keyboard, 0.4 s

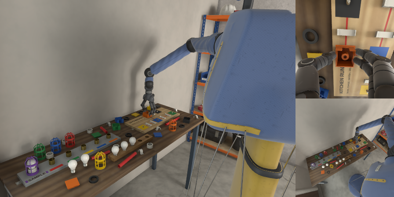R 36 689 1655, 1 100 -2, 76 -2 -65, 50, tips 0 -35 175, 15 38 177, -15 37 177. Base. Camera 744, 2 32 95, 100 -5 0

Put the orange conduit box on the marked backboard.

> r13 w1 x15 thumb 0 0 -1
